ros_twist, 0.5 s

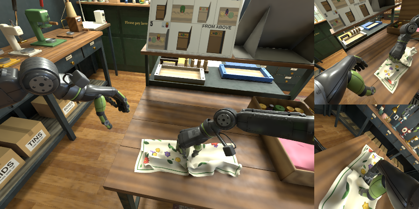R 419 -97 15, 1 0 -100, 0 100 0, 20, tips 15 14 125, 21 49 125, 4 49 125, -13 47 122, -28 49 109. L 437 146 206, -16 -33 -93, -88 47 -2, 66, tips 15 -6 125, 21 -87 125, 4 -87 125, -12 -88 121, -27 -90 109. Base. Head 0 40. Camera 106 27 539, 76 -1 -64, 0 -100 2

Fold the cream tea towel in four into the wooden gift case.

right_twist: {linear: {x: 0.000, y: 0.000, z: -0.001}, angular: {x: 0.00, y: 0.00, z: 0.00}}
right_gripper: {position: 0.000}
right_thumb: {thumb_x: 0.007, thumb_y: 0.068, thumb_z: -0.023}
right_index: {index_x: -0.004, index_y: -0.032, index_z: -0.017}
right_middle: {middle_x: 0.002, middle_y: -0.024, middle_z: -0.010}
right_ring: {ring_x: 0.000, ring_y: 0.000, ring_z: 0.000}
right_little: {little_x: 0.000, little_y: 0.000, little_z: 0.000}
left_twist: {linear: {x: 0.000, y: 0.000, z: 0.000}, angular: {x: 0.00, y: 0.00, z: 0.00}}
left_gripper: {position: 0.066}
left_thumb: {thumb_x: 0.000, thumb_y: 0.000, thumb_z: 0.000}
left_index: {index_x: 0.000, index_y: 0.000, index_z: 0.000}
left_middle: {middle_x: 0.000, middle_y: 0.000, middle_z: 0.000}
left_ring: {ring_x: 0.000, ring_y: 0.000, ring_z: 0.000}
left_little: {little_x: 0.000, little_y: 0.000, little_z: 0.000}
cmd_vel: {linear: {x: 0.000, y: 0.000}, angular: {z: 0.000}}
head: {pan: 0.00, tilt: 0.00}
